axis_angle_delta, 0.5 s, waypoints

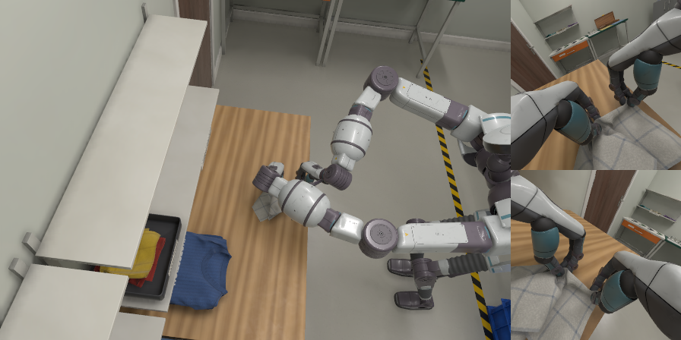R 801 -73 813, 19 2 -98, 40 -92 6, 0, tips 22 55 151, 30 72 154, 6 68 152. L 904 -53 815, -17 -5 -98, 1 100 -5, 0, tips 22 -52 151, 31 -71 154, 6 -71 153. Base. Camera 999 883 2194, 1 -59 -81, -99 -10 7

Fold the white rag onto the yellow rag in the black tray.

right position: -0.1 -0.1 -0.1; rotation: -0.18 0.97 -0.14 0.1; gripper: 1.0; thumb: -0.1 -1.3 0.2; index: -0.1 0.0 0.0; middle: 0.0 0.6 0.3
left position: -0.1 -0.1 0.0; rotation: -0.58 0.50 0.64 0.1; thumb: 0.0 0.2 0.0; index: -0.1 0.2 -0.1; middle: 0.0 0.0 0.1
